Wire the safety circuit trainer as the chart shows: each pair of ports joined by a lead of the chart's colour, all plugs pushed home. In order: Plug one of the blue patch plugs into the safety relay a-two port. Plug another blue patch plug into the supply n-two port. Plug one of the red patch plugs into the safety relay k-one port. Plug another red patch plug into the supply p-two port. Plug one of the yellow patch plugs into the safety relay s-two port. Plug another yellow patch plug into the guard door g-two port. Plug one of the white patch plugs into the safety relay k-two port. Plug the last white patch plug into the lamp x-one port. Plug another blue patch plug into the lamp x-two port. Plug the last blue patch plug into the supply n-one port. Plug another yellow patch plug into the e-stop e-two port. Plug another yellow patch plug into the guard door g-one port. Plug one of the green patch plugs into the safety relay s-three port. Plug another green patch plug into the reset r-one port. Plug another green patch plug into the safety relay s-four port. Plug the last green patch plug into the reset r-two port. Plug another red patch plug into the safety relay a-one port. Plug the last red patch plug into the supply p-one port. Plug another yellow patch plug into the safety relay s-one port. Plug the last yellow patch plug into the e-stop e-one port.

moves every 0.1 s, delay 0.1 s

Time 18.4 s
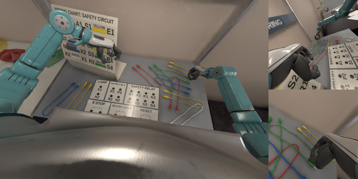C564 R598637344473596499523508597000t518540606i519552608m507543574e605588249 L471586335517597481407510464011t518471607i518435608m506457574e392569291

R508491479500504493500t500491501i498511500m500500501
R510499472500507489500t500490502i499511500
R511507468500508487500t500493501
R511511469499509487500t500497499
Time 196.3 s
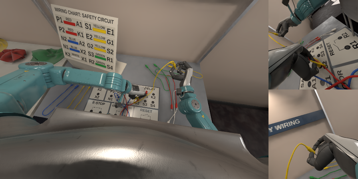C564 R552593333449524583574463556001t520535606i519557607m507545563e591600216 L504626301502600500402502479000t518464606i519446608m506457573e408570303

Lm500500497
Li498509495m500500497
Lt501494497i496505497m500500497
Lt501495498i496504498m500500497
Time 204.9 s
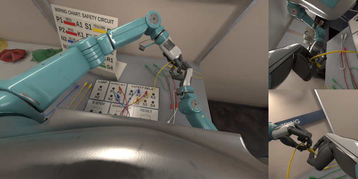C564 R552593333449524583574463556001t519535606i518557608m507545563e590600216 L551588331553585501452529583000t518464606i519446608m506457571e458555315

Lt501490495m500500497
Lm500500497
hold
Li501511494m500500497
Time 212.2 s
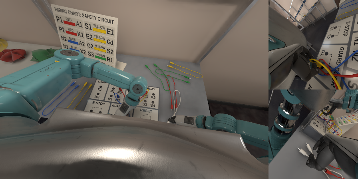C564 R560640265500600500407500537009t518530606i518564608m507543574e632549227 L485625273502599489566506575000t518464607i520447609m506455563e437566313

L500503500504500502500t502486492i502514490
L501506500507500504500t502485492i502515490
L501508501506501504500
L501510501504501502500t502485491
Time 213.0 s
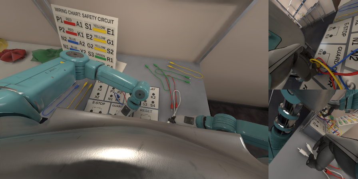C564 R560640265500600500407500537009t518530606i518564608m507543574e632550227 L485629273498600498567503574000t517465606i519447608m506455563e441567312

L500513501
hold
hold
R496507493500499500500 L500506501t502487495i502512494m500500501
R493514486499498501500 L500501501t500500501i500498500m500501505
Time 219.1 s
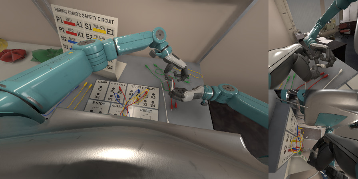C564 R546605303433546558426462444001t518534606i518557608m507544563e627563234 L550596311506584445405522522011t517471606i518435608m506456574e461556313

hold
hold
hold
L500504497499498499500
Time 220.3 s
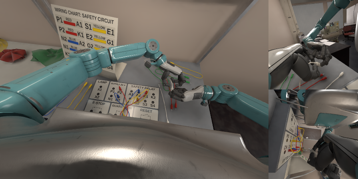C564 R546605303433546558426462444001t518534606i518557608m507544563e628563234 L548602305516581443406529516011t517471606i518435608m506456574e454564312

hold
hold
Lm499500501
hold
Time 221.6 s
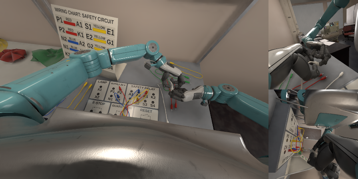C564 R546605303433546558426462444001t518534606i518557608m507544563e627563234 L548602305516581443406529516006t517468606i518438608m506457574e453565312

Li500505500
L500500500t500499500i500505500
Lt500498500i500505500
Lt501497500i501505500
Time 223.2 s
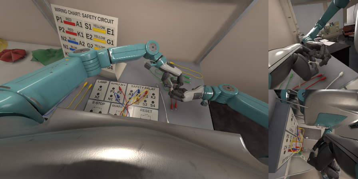C564 R546605302433546558426463444001t519535605i518557608m507545563e627563234 L548602305516581443406529516000t518464606i522446609m507456568e453564312

Rt501505498
Rt500503499i501496498
Rt500499500i500500501 Lm500500497
Ri500501500
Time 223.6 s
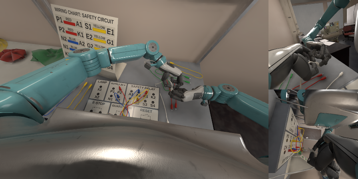C564 R546605302433546558426463444001t518535605i518557609m507545563e627563234 L548602305516581443406529516000t518464606i521446609m507456566e453564312

Rt500498500i500501499
Rt500497501i500502499
Rt500496500i499503499
Ri499506499m500499505
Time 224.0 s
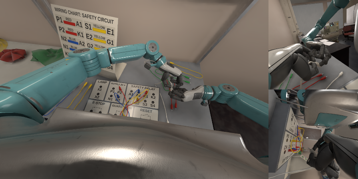C564 R546605303433546558426463444006t518532606i518560609m507545563e628563234 L548602304516581443406529516000t518464606i521447609m507456563e453564312

Ri499506499m500499506
R500500500t500500501i500503500m500500506 L500500500
Rt499500501i500499500m499500506
R502498498m499500505
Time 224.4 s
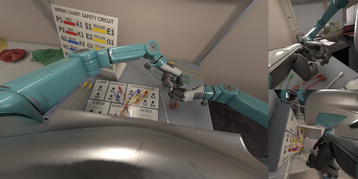C564 R547605303433546558426463444010t518530606i517566608m507544569e628563234 L548602304516581443406529516000t518464606i521447609m507456563e453564312

R506496495i500499500m500499505
R511495489499500499500m500500502e505490488
R515495482498500498500m500500502e507484483
R514498480496501495500e507480483 L498501500501501500500
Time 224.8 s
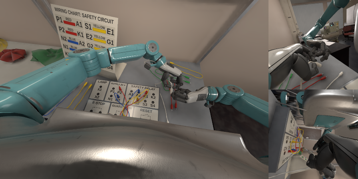C564 R550603299433548557426463445009t517530607i518564608m506544574e629560231 L548602304516581443406529516000t518464606i521447609m507456563e453564312

R509503482494502491500e506480487 L496502501504504501500
R505509484493503489500e504484492 L493504502507507501500
R503512486492503488500e504486494 L491506502509510502500
R501513487491503488500 L491507502510511502500
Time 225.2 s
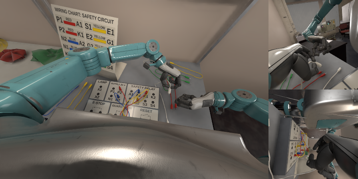C564 R554606292443561555419468450009t517530606i518564608m506544574e631552225 L546604305511585448407527525000t518464606i521447609m507456563e453563313

R500514487490503489500 L491507502511511501500
R499515487489504489500 L490507502511512500500
R499516488489504489500 L490507502511512500500
R498516489489505489500 L490508502511512499500
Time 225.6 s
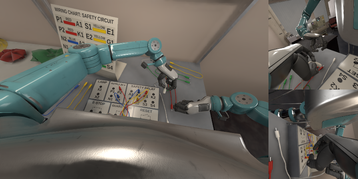C564 R554613286457577547412476459009t517530606i518564608m506544574e632548225 L541607306502592461413521544000t518464606i521447609m507456563e455560314

R497517489489505490500 L490509501511513499500
R497517490488505490500 L491509502511513498500
R497517490487506490500 L491509502511513498500
R497517491487506490500 L491510502511513497500
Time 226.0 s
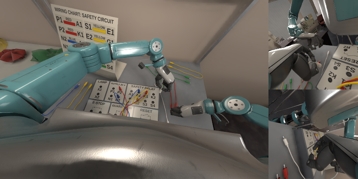C564 R554621281473589536406484469009t517530606i518564608m506544574e632550226 L537611308499597477423514562000t518464606i521447609m507456563e455559314

R496518491487506491500 L491510501510513496500e497497502
R496519491486507491500 L492511501510514495500
R497519491486508491500 L493511501511514495500
R497519492485508492500 L494511500509513495500
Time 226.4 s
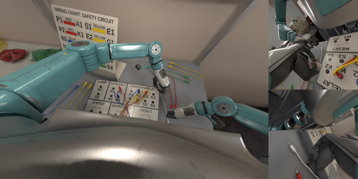C564 R553629276488597519402492481009t517530606i518564608m506544574e630557229 L534616309502600493438507578000t518464606i521447609m507456563e454558315

R496520492485508492500 L495510500507511496500
R496519494488506494500 L497510501505507497500
R497517495493504497500 L498511501
R498512496497502498500 L498509500
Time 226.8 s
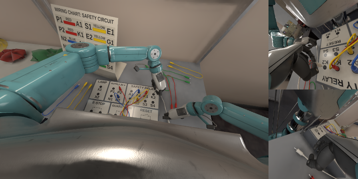C564 R552638273499600501400499492009t517530606i518564608m506544574e626565233 L532620310507600502449502586000t518464606i521447609m507456563e452560314

R499506498 L499505500500500500500
hold
hold
hold
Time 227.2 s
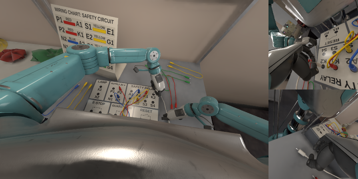C564 R552640272500600499400500493009t517530606i518564608m506544574e625568233 L531622310507600502450502586000t518464606i521447609m507456563e452561314

L501501500499500501500
L502502500498500503500
L502504500
L501505500
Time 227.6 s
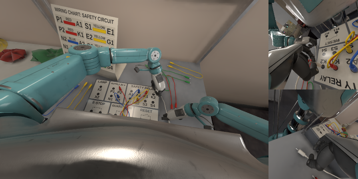C564 R552640272500600499400500493009t517530606i518564608m506544574e625567233 L532623310505600500449502586000t518464606i521447609m507456563e454561313

L499505500
L499504500
L500503500
hold
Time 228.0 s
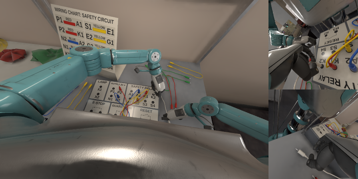C564 R552640272500600499400500493009t517530606i518564608m506544574e625567233 L532625310505600500449502586000t518464606i521447609m507456563e455562313

hold
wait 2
L500501500
L500503500
hold
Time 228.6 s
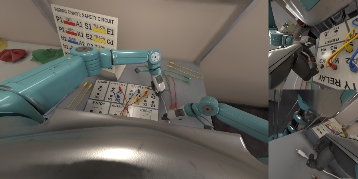C564 R552640272500600499400500493009t517530606i518564608m506544574e625567233 L532625310504600500449502586000t518464606i521447609m507456563e455562313

L499503500
hold
hold
hold
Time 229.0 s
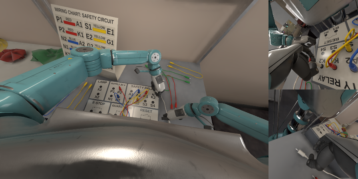C564 R552640272500600499400500493009t517530606i518564608m506544574e625567233 L532625310505600500449502586000t518464606i521447609m507456563e455563313

L500503501500500502500t502486492i501514490m500499499
L499504501499500503500
L499507501499500503500i501515490
L500510500t502485492
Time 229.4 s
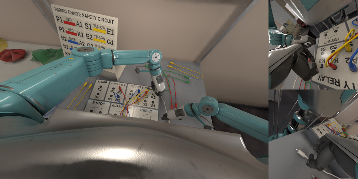C564 R552640272500600499400500493009t517530606i518564608m506544574e625568233 L532626310502600499449502586000t517464606i519446609m507455563e456562313

L500512500
L498515501
L498516501
L498517501
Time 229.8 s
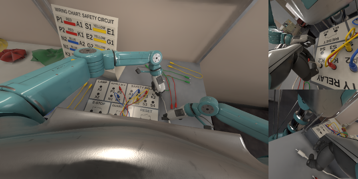C564 R552640272500600500400500493009t517530606i518564608m506544574e625568233 L532628310502600499449502586000t517465606i519447608m507455562e458563312

hold
hold
hold
R503504495 L499507501500500501500t502486493i502512493m500500501
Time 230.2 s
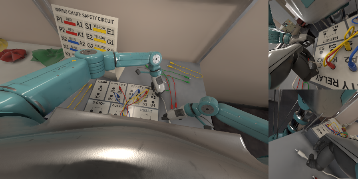C564 R552640272500600500400500493009t517530606i518564608m506544574e625568233 L532629310501600499449502586000t517465606i519447607m507455562e458564312

R504509489501500501500 L499501501t501494498i500502497m500501505e500496502
R505513487 L499498501t501503500i499492500m500503508
R505516488501499500500 L499494501t500507502i498488501m500501508
R503516490501499500500 L500486500t500509502i498487501
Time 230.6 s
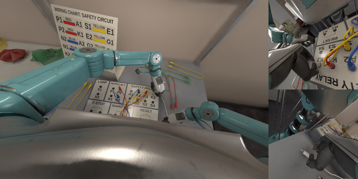C564 R553644267499600501400499493009t517530606i518564608m506544574e626566230 L532628310500600499449501586000t518465606i519443607m507457568e458563312

R501515494501500500500 L500479500t500506501i499493501m499500504
R501512497 L500475500t500502499i500498500m499500506
R500508499 L500474500t500500499m500500503
L500476500
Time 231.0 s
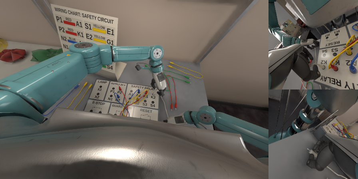C564 R554650265499600502400500492009t517530606i518564608m506544574e625568229 L532619310501600499449501586012t517472607i517434608m506457575e456559314

L500481500
L500489500
L500496500
hold
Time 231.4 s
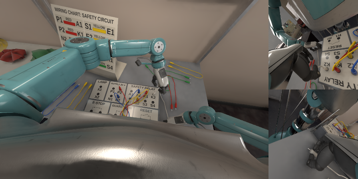C564 R554650265499600502400500492009t517530606i518564608m506544574e625568229 L532612310501600499449501586012t517472606i518434608m506456575e455556315

hold
R500501500t500503500i500497500 L500499500499498501500
Rt500505500i500495500 L500497501498496502500
L500496502497495502500
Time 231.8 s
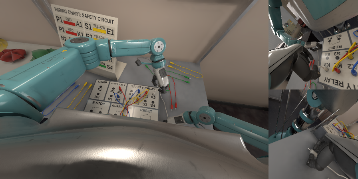C564 R554650265499600502400500492007t517531607i518563608m506544574e625568229 L532612310500600498448502585012t517472606i518434608m506456575e455556315

Ri500495500 L500495502496494502500
Ri500495500 L500495502496493503500
Rt500498499i500499499 L500494502495492503500e499495502
R500497501t501501498i501497498m500500498 L500494502495492503500
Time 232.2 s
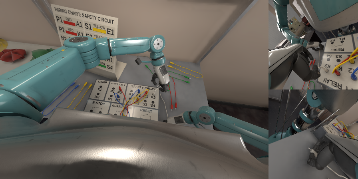C564 R554650265499600501400500492002t517534607i518559608m506544574e625568229 L531610310496600492440504580012t517472606i518434608m506456575e454555316

R499492503501499500500t501505497i501496497m500500497 L499494503495492503500
R496487507504498502500t501506497i501495498m500500497 L499493502495492503500
R494485509507496503500t501507497i501494498m500500497 L499493503495492503500
R492481512510495505500m500500497 L499494503495492502500
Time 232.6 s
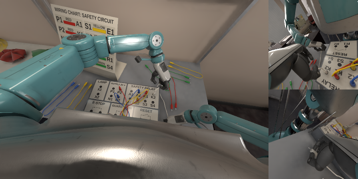C564 R553646267498600505401498490001t518534605i519558607m506544572e626567229 L531607311493598484430507572012t517472606i518434608m506456575e453554316

R490479515512493507500m500500497 L499494503494492502500
R489479517513493508500i501494498m500500497 L499494502494493502500
R489479517513493508500t500506498i501493497m500500497 L500494502495493502500
R489480518513494509500 L500494502495492501500
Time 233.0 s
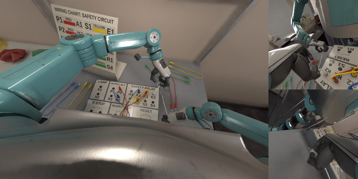C564 R548638274487597522403491480001t518535605i519557608m506544568e627565229 L531604312493597475423510563012t517472606i518434608m506456575e452554317

R488480518513494509500m500500497 L499494503494492501500
R488481518512494509500 L498495503494493501500
R488481518511494509500 L499494503494493501500
R489482518511495510500m500501498 L500494502495493501500
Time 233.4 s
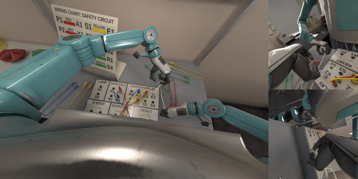C564 R543630281474590535406484470001t518535606i519557608m506544565e627564230 L530602312494594467417513554012t517472606i518434608m506456575e450554317

R489482517511496510500 L499494502495493501500
R489482517511496510500 L499494502494493501500
R489482517510495510500 L499494503494493501500
R489483518510496510500 L499495503494493500500
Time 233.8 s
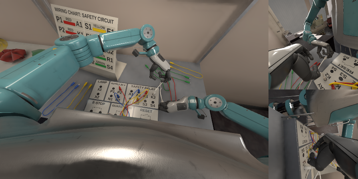C564 R538621290459578547411477460001t518535606i519557608m506545563e626567231 L530599313497591459411516543012t517472606i518434608m506456575e448555317

R489483518509496511500 L499494502495493500500
R489483517509497511500 L499494501495493500500
R489483517509497511500 L499494501495493500500e491499501
R489484518508497511500 L499496501495494499500e492499500
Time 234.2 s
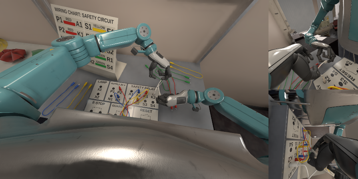C564 R532612298443562554419469451001t518535606i519557608m506545563e622572233 L530596314502587451407519531012t517472606i518434608m506456575e444555317

R489484517507497510500 L499498501496495499500e494501500
R491487513506498508500 L499501499497496500500
R494492509504499506500 L500501498498497500500
R498496505502500503500
